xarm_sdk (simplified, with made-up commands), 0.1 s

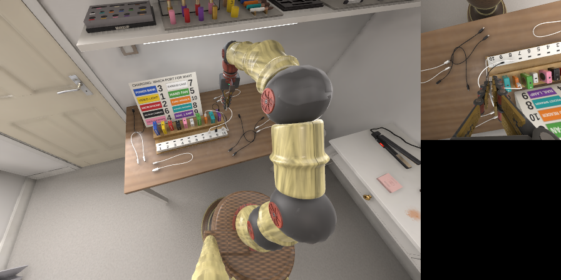R 627 105 241, -4 -1 -100, -12 99 0, 6. Base. Camera 45 193 826, 51 0 -86, 1 -100 0
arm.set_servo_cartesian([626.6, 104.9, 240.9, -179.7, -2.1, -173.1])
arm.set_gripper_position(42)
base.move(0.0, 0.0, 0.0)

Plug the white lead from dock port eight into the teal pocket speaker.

arm.set_servo_cartesian([636.5, 120.1, 242.2, -180.1, 0.0, -155.6])
arm.set_gripper_position(0)
